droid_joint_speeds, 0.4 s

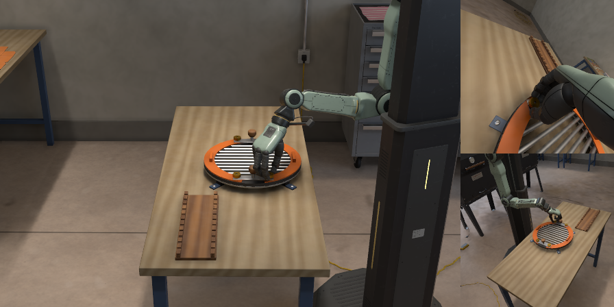R joints -80 -3 104 22 -71 -38, 72 453 68, -1 0 -100, -43 90 1, 22, tips 17 35 148, 31 79 150, 8 75 149, -13 51 68. Torso joints 803. Base. Camera -1755 1201 1140, 85 -28 -45, -32 -95 0

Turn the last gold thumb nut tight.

[0.00, 0.00, 0.01, 0.00, 0.00, 0.00, 0.56, 0.005, -0.035, 0.000, 0.000, 0.028, -0.003, -0.001, 0.042, 0.000, 0.000, -0.002, 0.019, 0.000, 0.000, 0.000, 0.000]
